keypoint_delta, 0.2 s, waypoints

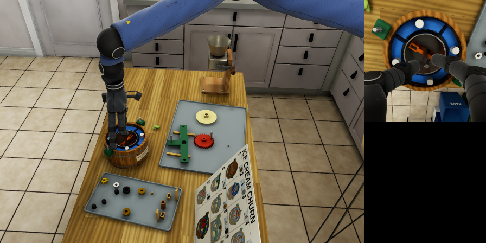R -213 812 856, 2 100 -5, -3 -5 -100, 52, tips 0 -20 177, 15 19 178, -15 90 178. Base. Camera 947, 1 67 74, 100 -1 0

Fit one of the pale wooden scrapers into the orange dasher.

R528462469500501496500501505t500500501i500500500m500500500 B500500500
